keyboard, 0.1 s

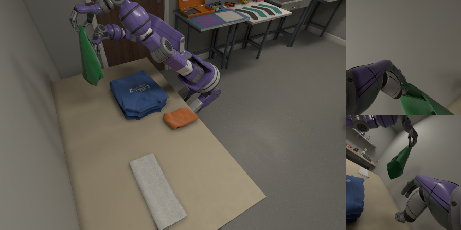R -493 696 1169, -4 77 -64, -4 -64 -77, 51, tips 15 14 124, 21 80 125, 4 80 125, -12 80 122. L -408 384 889, -47 87 -16, 82 50 28, 0, tips 16 -42 123, 21 -57 125, 4 -56 124, -12 -54 122. Base. Camera 1697, 1 73 69, 100 -2 0

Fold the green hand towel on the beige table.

-
